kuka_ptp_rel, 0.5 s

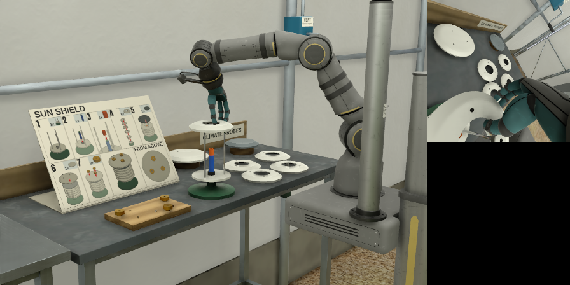R joints -42 23 -11 76 -21 95 104, 440 169 1052, -15 12 -98, 24 -96 -15, 35, tips 12 17 104, 20 64 105, 5 64 105. Torso joints 515. Base. Camera -687 1350 1355, 68 -70 -22, -72 -70 0

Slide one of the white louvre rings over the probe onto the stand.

PTP_REL {A1 -0.04, A2 -0.02, A3 0.02, A4 0.44, A5 0.01, A6 -0.37, A7 0.20}
GRIP(20.1)
